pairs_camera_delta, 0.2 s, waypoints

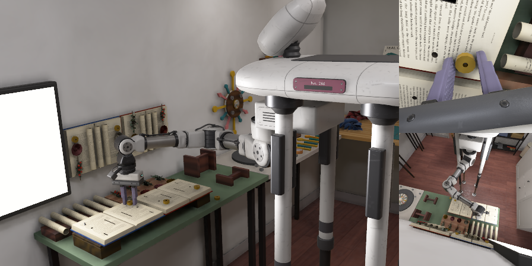R -265 261 1613, 5 97 24, -96 -2 27, 30. Base. Camera 723, -5 -97 -25

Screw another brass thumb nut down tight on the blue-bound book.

position x=+1 y=-1 z=+0 rotation rx=-1.4 ry=-27.6 rz=-7.0 | base forward=-1 left=+0 turn_left=+0.0
